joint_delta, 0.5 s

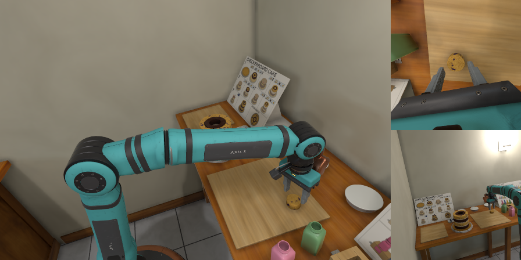R joints 41 6 96 0 79 -24, 556 -425 67, 0 0 -100, 28 96 0, 54. Base. Camera 39 -569 702, 56 61 -56, 65 -74 -16

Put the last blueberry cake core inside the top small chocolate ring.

R501500517503480498500 B500500500
